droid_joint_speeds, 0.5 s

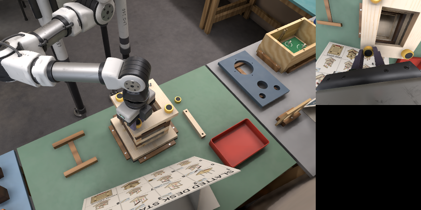R joints 68 93 -77 116 -81 100 -150, 664 -74 212, 0 1 -100, -33 94 1, 28. Torso joints 659. Base. Camera 980 -242 841, -45 34 -83, 53 84 6

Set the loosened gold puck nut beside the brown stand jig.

[0.04, 0.26, -0.02, -0.08, 0.21, -0.10, 0.79, 1.00, 0.004, 0.000, 0.000, 0.000]
